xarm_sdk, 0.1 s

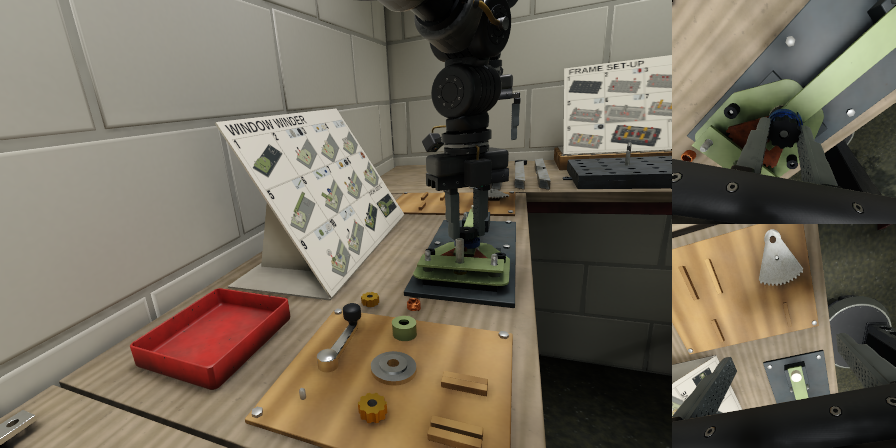R 484 -324 1033, 0 0 -100, -98 -20 0, 110. L 422 -19 922, 0 0 -100, -71 -71 0, 31. Base. Camera 236 549 1126, 59 -75 -29, -80 -59 -11
right.set_servo_cartesian([483.7, -324.1, 1033.2, 179.9, -0.2, -78.4])
right.set_gripper_position(850)
left.set_servo_cartesian([422.0, -19.0, 921.9, -179.9, 0.1, -45.2])
left.set_gripper_position(237)
base.move(0.0, 0.0, 0.0)

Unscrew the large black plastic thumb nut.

right.set_servo_cartesian([483.9, -324.1, 1033.0, 179.9, -0.2, -78.4])
left.set_servo_cartesian([422.1, -19.2, 921.7, -179.8, 0.1, -45.2])
left.set_gripper_position(322)
